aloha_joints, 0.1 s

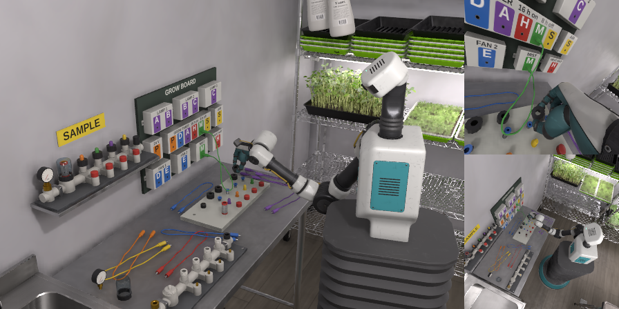R joints 26 13 102 -19 -84 54, 558 -388 117, 33 -4 -94, 54 -81 22, 15, tips 15 25 124, 15 67 125, 7 45 63, -10 43 56, -22 42 51. Torso joints 341. Base. Camera 92 1377 975, 24 -88 -40, -96 -27 0
[0.449, 0.232, 1.779, -0.326, -1.466, 0.934, 0.16, 0.015, 0.025, 0.124, 0.015, 0.067, 0.125, 0.007, 0.045, 0.063, -0.010, 0.043, 0.056, -0.022, 0.042, 0.051, 0.341, 0.000, 0.000, 0.000]

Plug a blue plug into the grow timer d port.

[0.421, 0.229, 1.781, -0.367, -1.466, 1.204, 0.01, 0.016, 0.034, 0.122, 0.016, 0.058, 0.123, 0.007, 0.045, 0.063, -0.010, 0.044, 0.056, -0.022, 0.042, 0.050, 0.341, 0.000, 0.000, 0.000]
